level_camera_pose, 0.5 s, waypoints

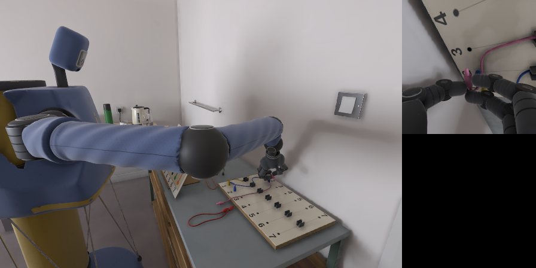R 364 500 883, 23 85 48, -97 25 2, 0, tips 0 -15 159, 15 13 160, -15 4 159. Base. Camera 566, 0 29 96, 100 1 0
R591625471523585548403525502000t500500500i500500500m500500500 B500500500

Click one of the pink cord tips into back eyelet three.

R594627468524574563403512523000t500501499i500498499
